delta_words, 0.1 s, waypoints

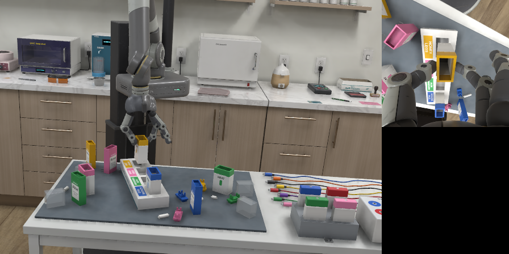R -149 545 1538, 5 100 1, 94 -5 33, 31, tips 0 -28 175, 30 95 176, 0 26 177, -30 95 176. Base. Camera 697, 2 30 95, 100 -6 0

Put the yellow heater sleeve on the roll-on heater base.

R left 9 down 6 away 7 cw 1 close 14t500511497i500500500m500484494r500500500 B500500499
